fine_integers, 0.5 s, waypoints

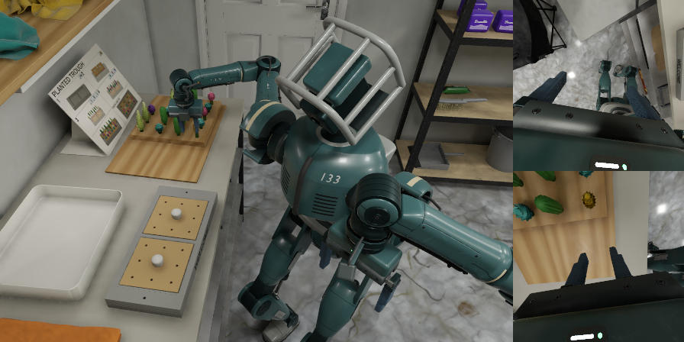R 75 -571 138, -12 -9 -99, -68 73 2, 40. L 319 260 352, 0 0 -100, 0 -100 0, 110. Base. Camera 727 416 960, -54 -53 -66, -71 70 2
7479,-57053,13848,11039,-27875,550,4021,31940,25987,35161,31407,10,8,11000,0,0,0

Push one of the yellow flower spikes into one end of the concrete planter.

284,-63253,13398,6986,-28908,635,4021,31958,25945,35213,31412,4,11,11000,-25,11,-3
